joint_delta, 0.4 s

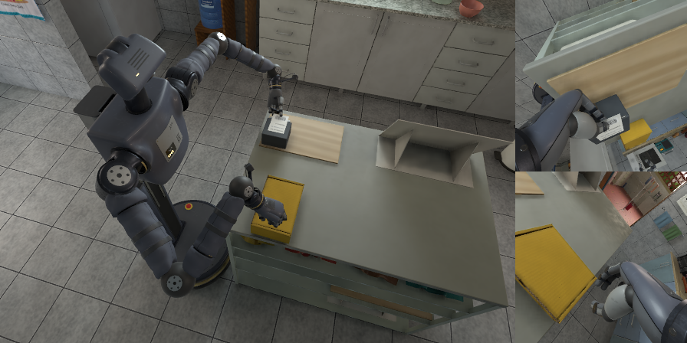R joints 60 36 -58 119 44 -96 50, 507 -111 1041, -5 -8 -100, 97 24 -7, 28, tips 15 25 124, 23 68 125, 6 69 126, -10 40 67, -22 39 60. L joints -5 85 -28 73 154 -69 65, 411 472 953, 35 -94 0, 0 0 100, 0, tips 15 -40 125, 17 -54 126, 6 -44 74, -10 -40 66, -21 -39 60. Torso joints 759. Base. Camera 586 -565 2002, -15 54 -83, 96 28 1

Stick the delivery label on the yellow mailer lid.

R500499500500500499500499t500500500i501500500r500500500l500499499 L501499500499499499500500t504468482i507532481m500500496r500500497l501500497 B500500500
